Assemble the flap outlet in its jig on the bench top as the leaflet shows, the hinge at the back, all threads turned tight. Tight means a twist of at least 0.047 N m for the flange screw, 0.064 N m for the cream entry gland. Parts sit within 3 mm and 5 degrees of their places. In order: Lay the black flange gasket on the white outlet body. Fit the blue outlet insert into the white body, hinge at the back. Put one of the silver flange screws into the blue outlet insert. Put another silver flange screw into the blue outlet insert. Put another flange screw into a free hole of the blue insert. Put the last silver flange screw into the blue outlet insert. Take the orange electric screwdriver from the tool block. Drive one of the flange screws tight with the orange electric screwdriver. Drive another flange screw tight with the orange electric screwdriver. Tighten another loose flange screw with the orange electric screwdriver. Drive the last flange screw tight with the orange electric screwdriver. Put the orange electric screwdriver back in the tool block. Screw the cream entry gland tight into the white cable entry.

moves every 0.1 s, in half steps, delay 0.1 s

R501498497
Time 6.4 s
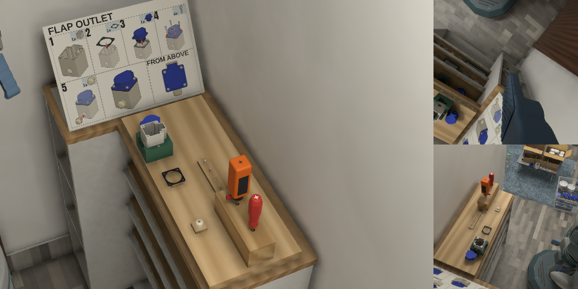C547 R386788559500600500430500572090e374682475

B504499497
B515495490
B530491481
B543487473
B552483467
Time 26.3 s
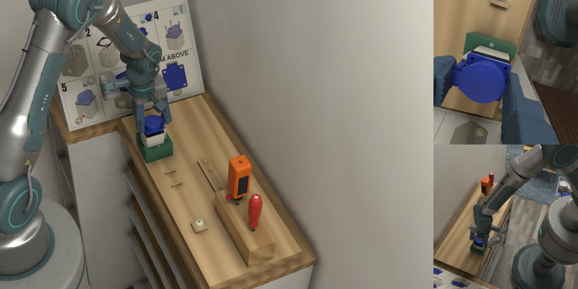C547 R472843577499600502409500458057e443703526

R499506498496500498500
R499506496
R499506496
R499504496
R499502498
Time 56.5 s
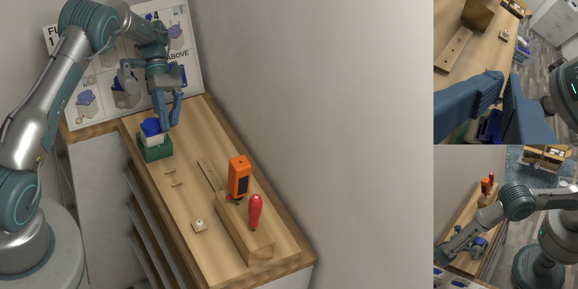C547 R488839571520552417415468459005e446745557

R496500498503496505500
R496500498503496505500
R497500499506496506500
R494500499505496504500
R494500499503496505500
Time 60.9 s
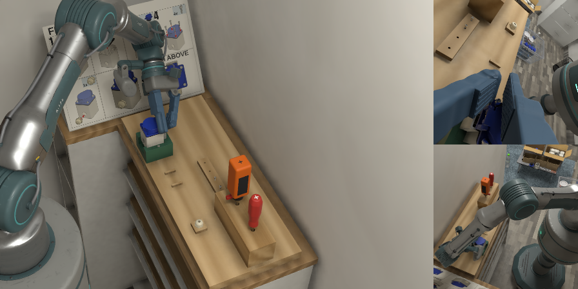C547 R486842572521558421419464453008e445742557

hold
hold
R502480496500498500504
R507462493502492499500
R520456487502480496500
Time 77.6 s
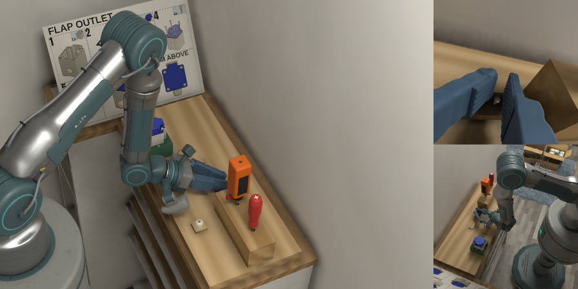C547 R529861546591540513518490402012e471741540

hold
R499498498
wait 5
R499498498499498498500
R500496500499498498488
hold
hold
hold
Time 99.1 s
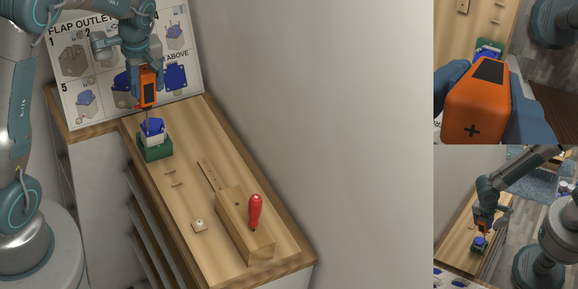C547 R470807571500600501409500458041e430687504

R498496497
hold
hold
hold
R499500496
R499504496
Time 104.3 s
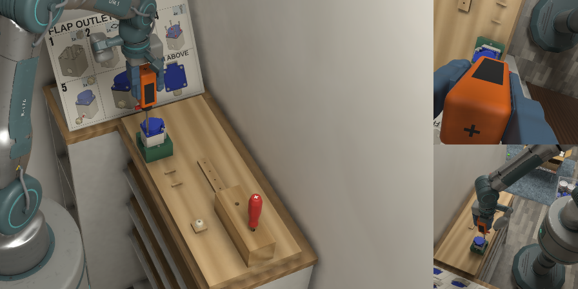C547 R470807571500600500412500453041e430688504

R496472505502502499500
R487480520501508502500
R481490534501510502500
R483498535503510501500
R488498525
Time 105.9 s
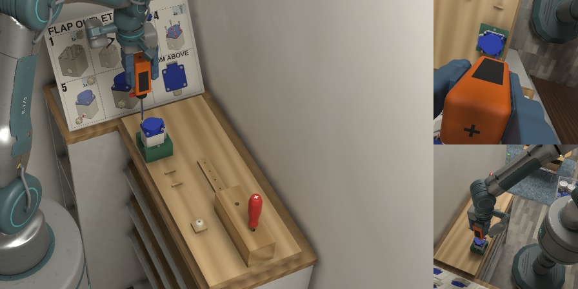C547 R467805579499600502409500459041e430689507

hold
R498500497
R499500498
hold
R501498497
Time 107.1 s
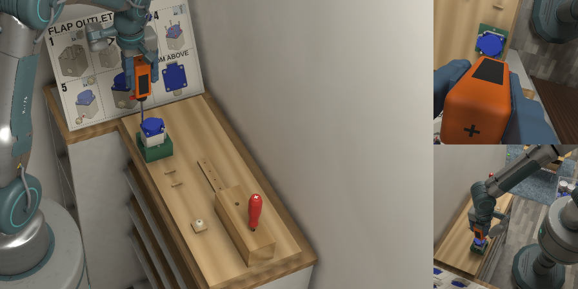C547 R467807579499600502409500459041e430689508

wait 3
R499500498
R499502498
R501506497
hold
R501508497
hold
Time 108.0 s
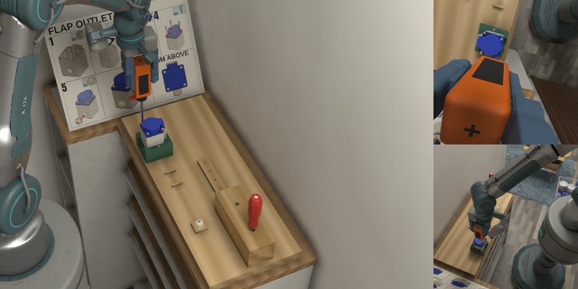C547 R467807579499600502409500459041e430689508

hold
hold
R498506497502502499500
hold
R499508498
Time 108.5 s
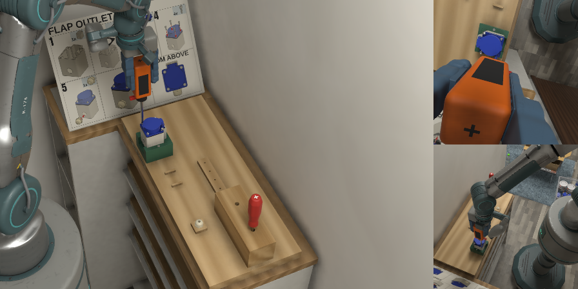C547 R466807579499600502408500460041e430689508

hold
R501506497
hold
R501506497500502500500
R499508498
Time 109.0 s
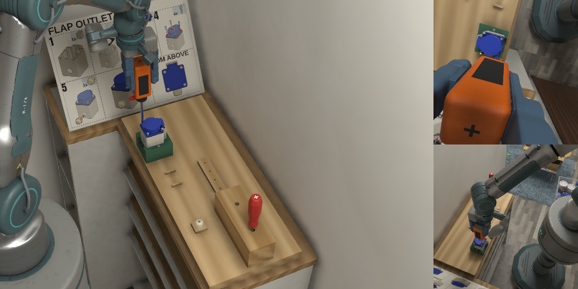C547 R466807579499600502408500460041e430689508

hold
hold
hold
hold
hold
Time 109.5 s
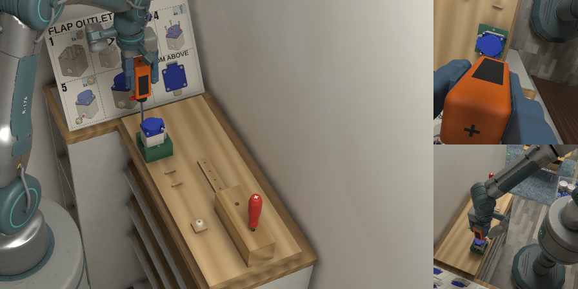C547 R466808579499600502408500461041e430690509

R499508496
R498508497502502499500
hold
hold
hold
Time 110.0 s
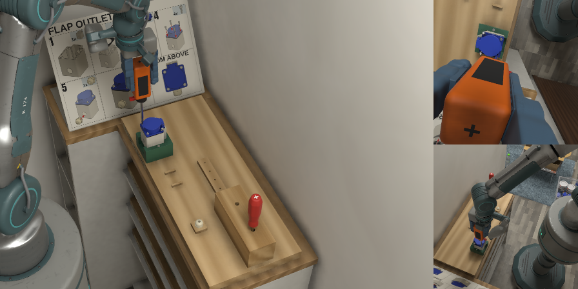C547 R466808579500600502408501462041e430689509

hold
R501508497
hold
hold
R498508497500502500500
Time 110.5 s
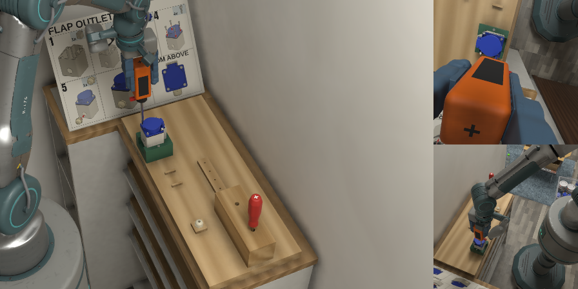C547 R466808579500600502408500461041e430690509

hold
R499496498500500500500
hold
hold
hold
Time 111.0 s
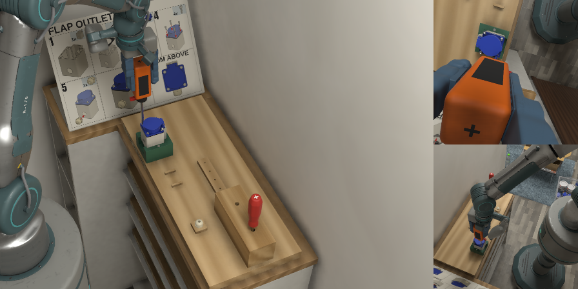C547 R466808579500600502409500460041e430690509

hold
R499496496502496499500
R501494494502490499500
R501494494500486500500
R502492496500488500500
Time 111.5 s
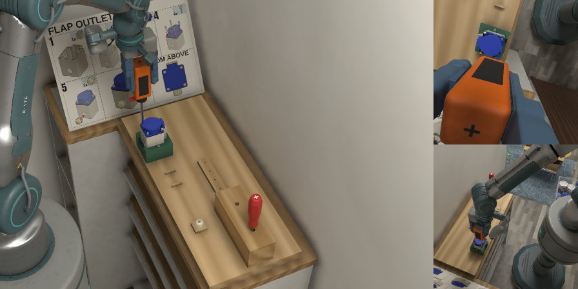C547 R466808579500600502410501456041e430689508

R501492497500498500500
R498490497502504499500
R499488496502502499500
R499484496502496499500
R503476498
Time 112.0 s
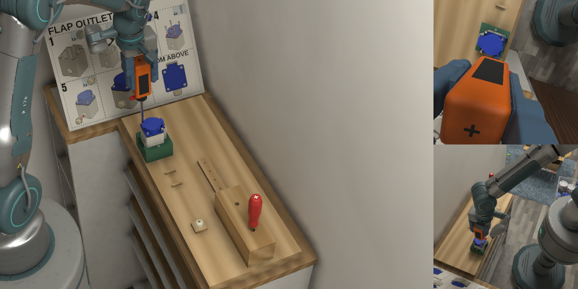C547 R467807579500600502411501454041e430689508

R508470502500500500500
R524478508500506500500
R538492514500508500500
R539500515500508500500
R528498510
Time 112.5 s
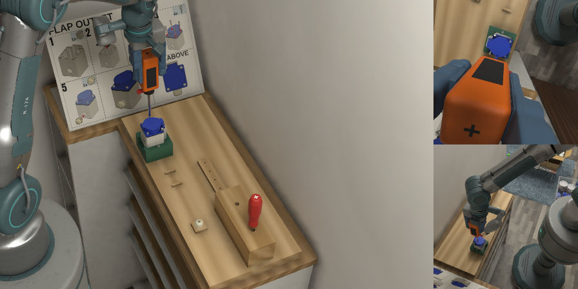C547 R472803581499600502410500457041e432690508

R514496503502502499500
hold
hold
hold
R499496498
R498498501
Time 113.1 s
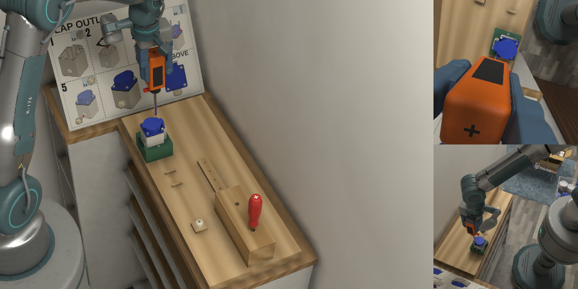C547 R475803583499600502409500458041e434691510

R496500505
R498502504
R497504499
R499504496
R499502496
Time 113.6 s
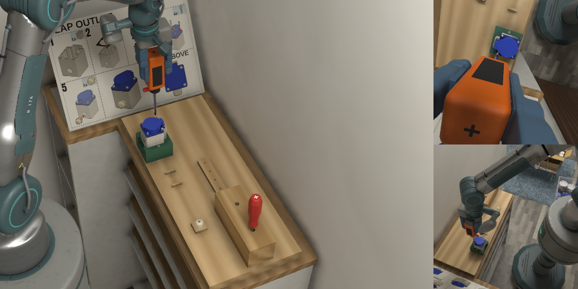C547 R475805584499600502409500458041e434692511

R501500497
R499500498
R498500497
R499500496
hold
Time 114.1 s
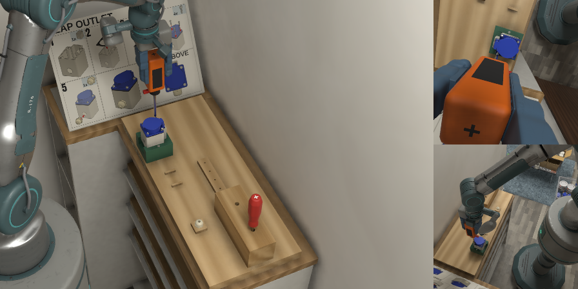C547 R475806584499600502409500458041e434692512

R501498497
R499500498
R498500497
R499496496
hold
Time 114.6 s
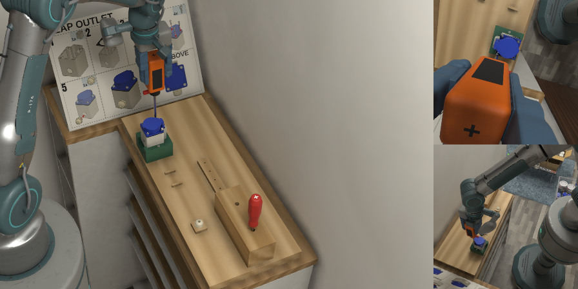C547 R475807584500600503409501458041e434692512

hold
hold
hold
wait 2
R501496494
R500496493
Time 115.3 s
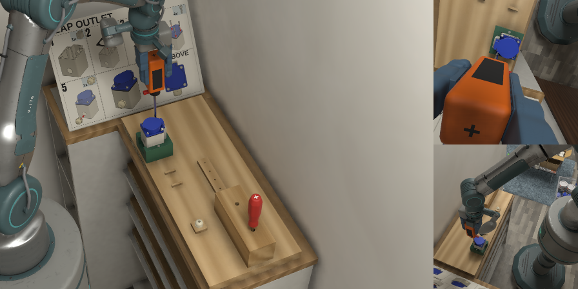C547 R475807584499600503409501458041e434692512

R501496490
hold
R500496493
R501496494
hold
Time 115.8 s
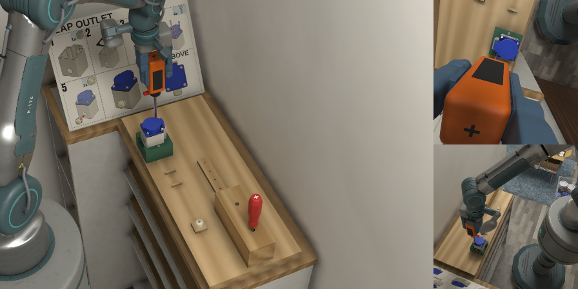C547 R475807583499600503409501458041e434692511

hold
hold
R498498497
R498502497
R499506498
R501508497500502500500
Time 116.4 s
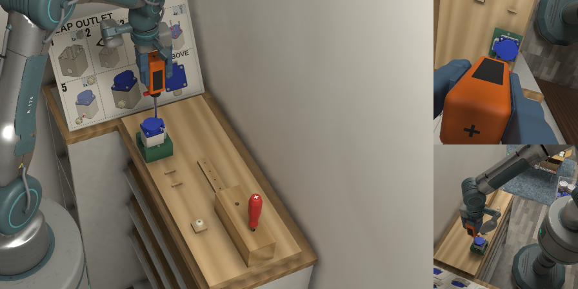C547 R475807583500600503409501458041e434692511

hold
hold
hold
hold
R498508497
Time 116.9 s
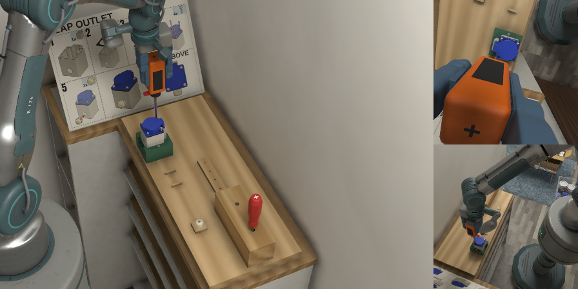C547 R475807583500600503409501459041e434692512

hold
hold
hold
R501508497500502500500
hold
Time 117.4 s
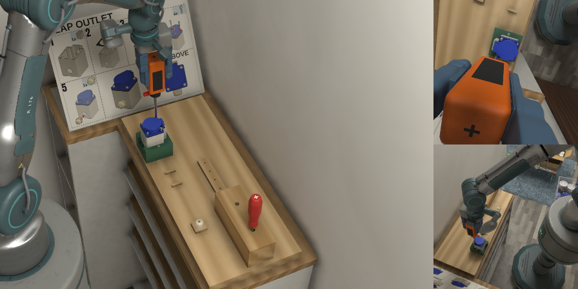C547 R475807583500600503409501459041e434692512

hold
hold
hold
R499508496500502500500
hold
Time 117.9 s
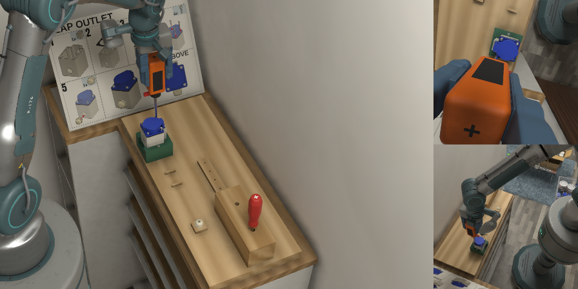C547 R475807583500600502409501460041e435692512

hold
hold
hold
R498508497
hold
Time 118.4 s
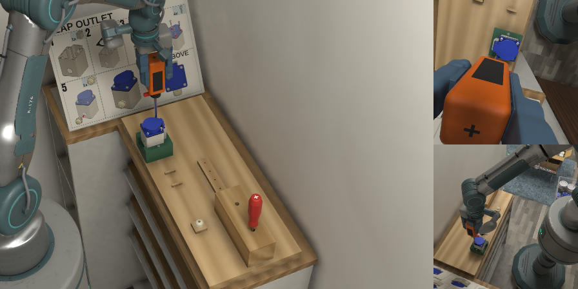C547 R475808583500600503408501460041e435692512

hold
hold
R501508497500502500500
hold
hold
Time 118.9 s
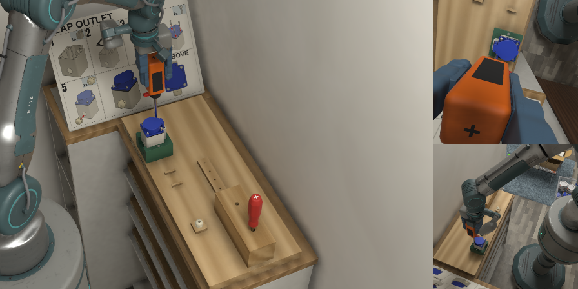C547 R475808583500600502408501461041e435692512

hold
hold
R499508496500502500500
R499506496
hold
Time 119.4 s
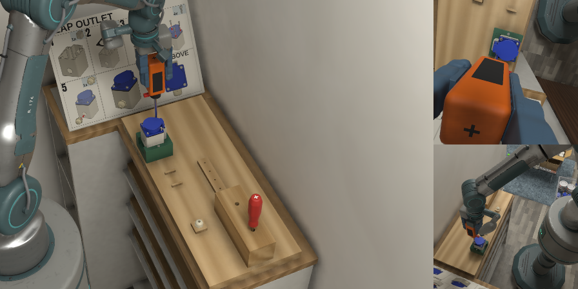C547 R475808583500600503408501461041e435692512

hold
R501508497
R501496497500500500500
hold
hold
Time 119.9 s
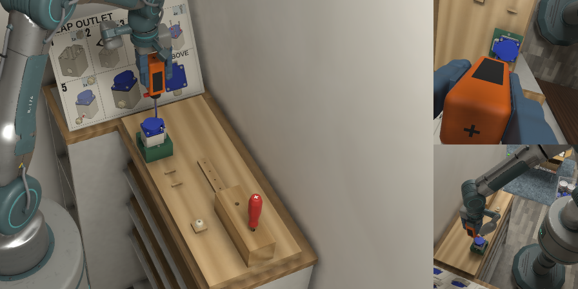C547 R475808583500600502409501459041e435692513

hold
hold
R498496497502502499500
hold
R499496496502500499500
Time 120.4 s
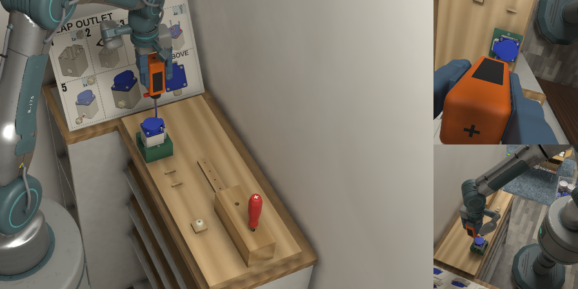C547 R475808583500600502408501460041e434692512

R502494496500494500500
R502494496500488500500
R502492496500488500500
R499492496502492499500
R499490496502500499500
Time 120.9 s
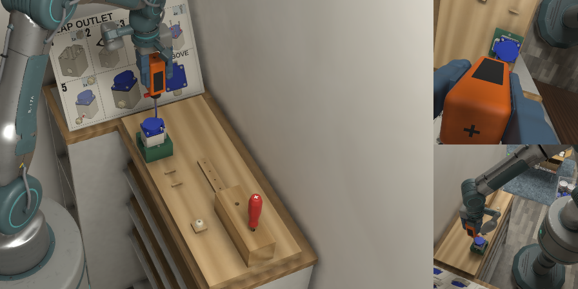C547 R475808583500600502411501454041e435692512

R498488497
R499486498500500500500
R499482496
R502474492
R507472481
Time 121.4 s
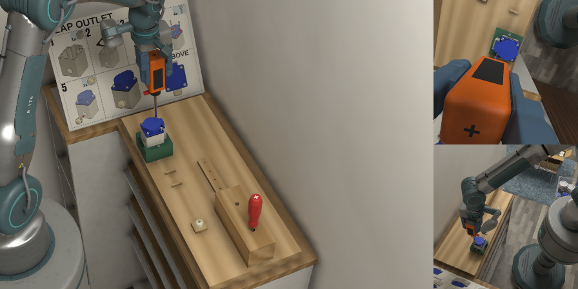C547 R475805583500600502411501454041e434691511

R515484464500506500500
R516496456500508500500
R515498461500508500500
R509498473
R504496488500502500500
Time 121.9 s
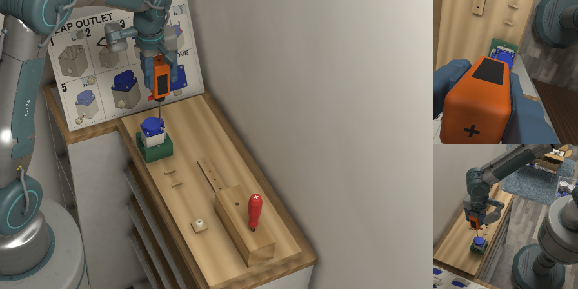C547 R479803575500600503409501458041e434689506

hold
hold
hold
R499496496
R501498497
R501502497
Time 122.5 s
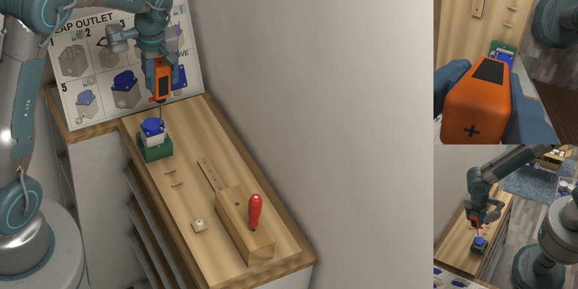C547 R479803574499600502409500459041e434689505

R501504497
R499504498
R499502498
R498502497
R499502496
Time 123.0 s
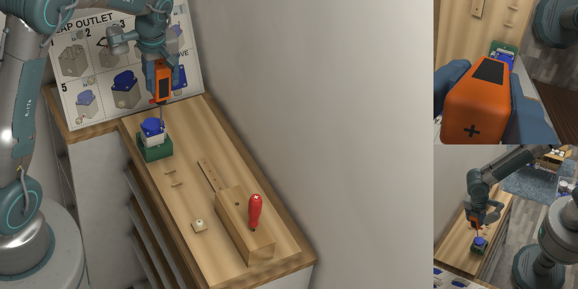C547 R479805574499600502409500459041e434689506

R499500496
R501498497
R501498497
R498500497
R498500497
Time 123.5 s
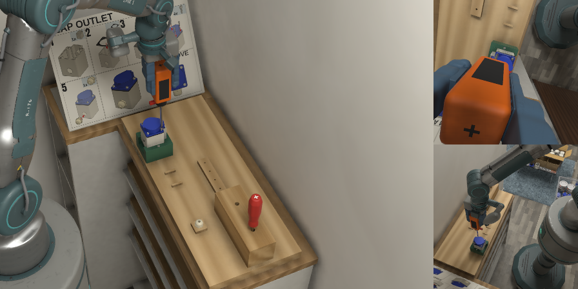C547 R479806574499600502409500459041e435690507

hold
R501496497
hold
hold
hold
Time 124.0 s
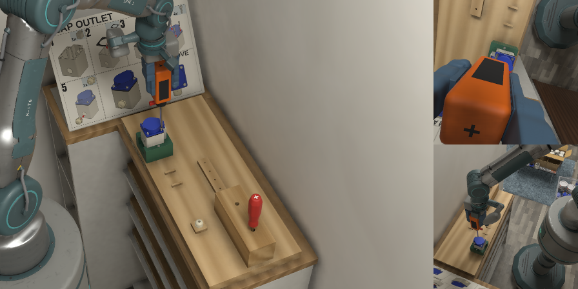C547 R479807574499600502409500459041e435690507

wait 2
R498498497
R498502497
R499506498
R501506497500502500500
R501508497
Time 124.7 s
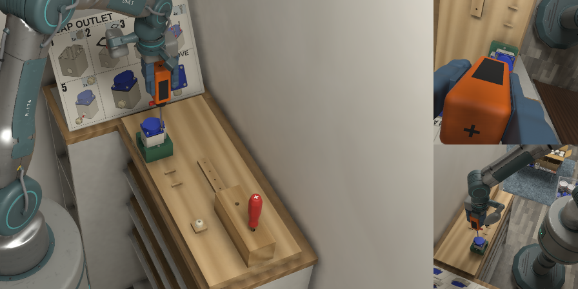C547 R479807574500600503409501459041e435690507

hold
hold
hold
R499508498
hold
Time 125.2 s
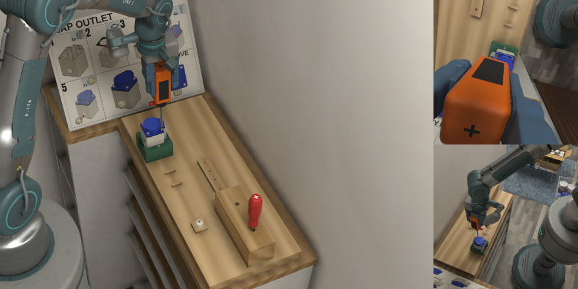C547 R479807574500600503409501459041e435690507

R499508498500502500500
hold
hold
hold
hold
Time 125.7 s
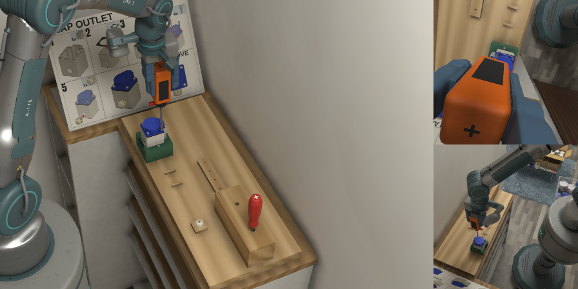C547 R479807574500600502408501460041e435690507

R498508497
hold
R499508496500502500500
R501506497
hold
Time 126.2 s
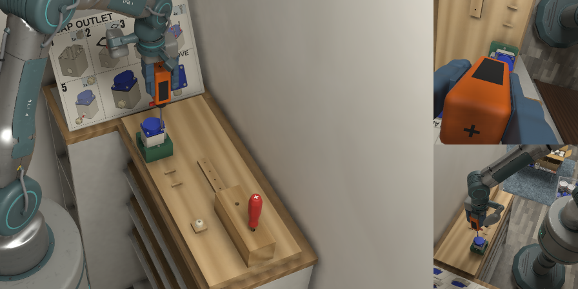C547 R479807574500600502408501461041e435690507

R498508497
R498508497
hold
hold
R501506497500502500500
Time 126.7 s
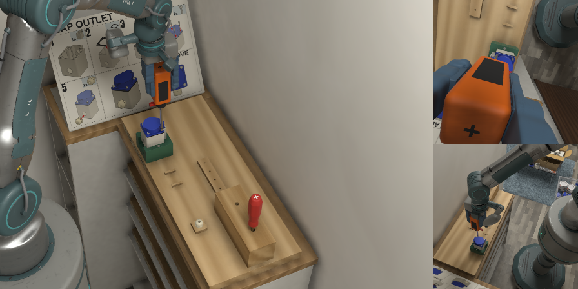C547 R479808574500600502408501461041e435690508

R499506496
R499508496
hold
hold
hold
